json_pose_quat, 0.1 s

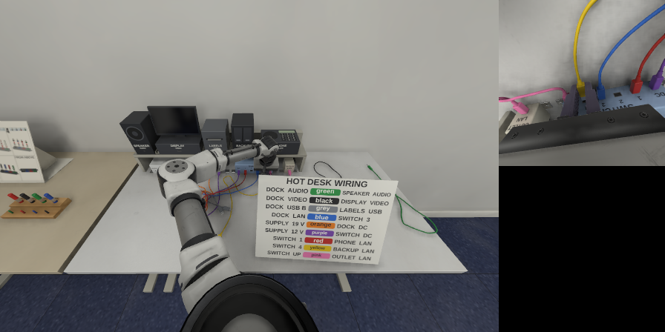R 843 -76 29, 24 0 -97, 0 100 0, 13. Base. Head 0 43. Camera 253 0 639, 73 0 -68, 0 -100 0
{"arm": {"position": [0.843, -0.076, 0.029], "rotation": [0.122, 0.000, 0.993, 0.000], "gripper": 0.013}, "base": [0.000, 0.000, 0.000], "head": [-0.001, 0.751]}

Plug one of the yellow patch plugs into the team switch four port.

{"arm": {"position": [0.849, -0.076, 0.029], "gripper": 0.000}}
